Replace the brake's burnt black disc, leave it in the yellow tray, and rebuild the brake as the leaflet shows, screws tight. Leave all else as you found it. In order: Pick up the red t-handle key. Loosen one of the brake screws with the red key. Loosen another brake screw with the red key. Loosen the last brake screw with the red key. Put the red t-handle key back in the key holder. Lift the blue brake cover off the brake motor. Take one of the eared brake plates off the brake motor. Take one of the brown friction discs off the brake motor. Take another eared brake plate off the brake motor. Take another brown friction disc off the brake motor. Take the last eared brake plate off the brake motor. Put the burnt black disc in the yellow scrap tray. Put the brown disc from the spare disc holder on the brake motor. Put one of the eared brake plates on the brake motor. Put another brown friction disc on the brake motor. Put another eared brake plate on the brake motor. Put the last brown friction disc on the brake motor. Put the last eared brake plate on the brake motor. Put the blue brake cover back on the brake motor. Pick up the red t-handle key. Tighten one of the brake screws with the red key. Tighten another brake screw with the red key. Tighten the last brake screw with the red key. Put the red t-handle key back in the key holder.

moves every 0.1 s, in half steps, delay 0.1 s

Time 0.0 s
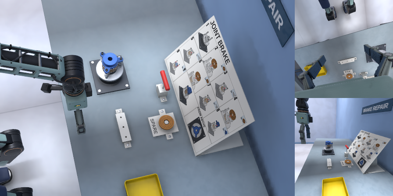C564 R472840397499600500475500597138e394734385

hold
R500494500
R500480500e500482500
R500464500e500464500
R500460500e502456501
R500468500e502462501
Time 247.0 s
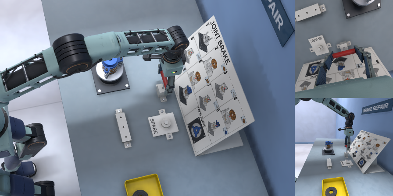C564 R549862441500600500476500597079e473764407

hold
R500498500
R500488500
R500474500
R500462500
R500456500
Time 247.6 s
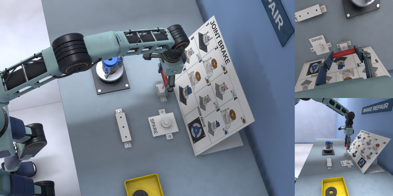C564 R549859441500600500476500597078e472763407

R500456500
R500460500
R500474500
hold
hold
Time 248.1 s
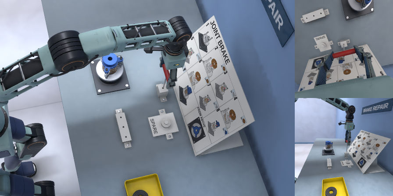C564 R549849441500600500476500597078e470760407

hold
hold
R492486506500454500500
R480470510498408499500
R462456516499390497500
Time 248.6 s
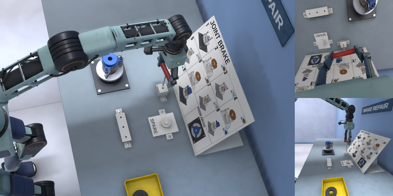C564 R547846442500600500445500583078e469758405

R449450524500388500500
R441448530499386502500
R435450532499386502500
R433454533500384500500e470466477
R431456533500384500500e473470475
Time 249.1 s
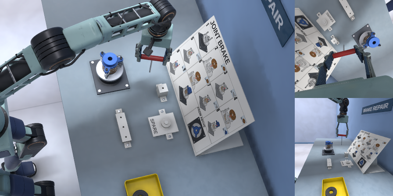C564 R530833450501600500401501489078e460747400

R428460534499384502500
R425466537499382502500
R428482536500384500500
R433498533500388500500
R456518523500390500500
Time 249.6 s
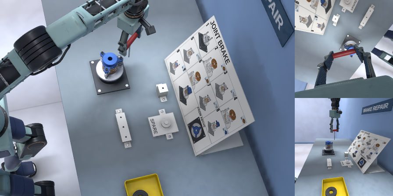C564 R513826458500600500455500411078e454741396

R476530513500398500500
R492530504501438503500
R497520501
R500510500500498500500
hold
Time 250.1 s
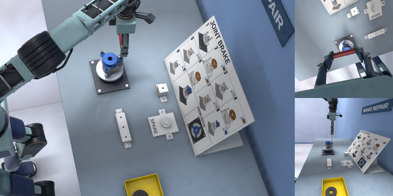C564 R508832461499600500512500401078e456743393

R500500500
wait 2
R501500498
R501502498
R501508498
R500514500
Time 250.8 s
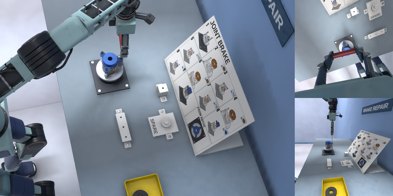C564 R508833461500600500512500401078e456743393

hold
hold
hold
hold
R500502500500548500500
R500502500500598500500
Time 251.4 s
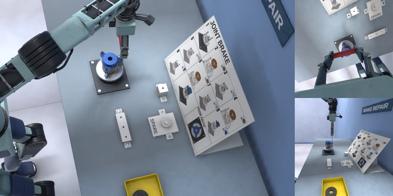C564 R508834461500600500508500400078e457743394

R499502502500616500500
R501502503500616500500
R501502503500616500500e485490518
R502502501502616501500
R502502501502616501500
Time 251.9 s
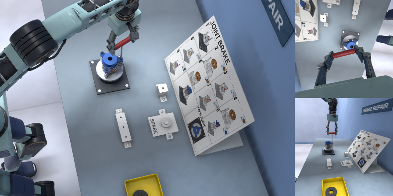C564 R508834461500600499415499448078e452740399

R501502503500614500500
R501502503500614500500
R502502501501614498500
R500502500501614498500
R502502501500618500500
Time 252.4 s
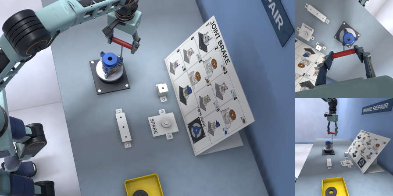C564 R508834461500600500415500552078e447737405

R502502501500616500500
R502502501500618500500
R500502500500616500500
R500502500500616500500
R500502500500618500500
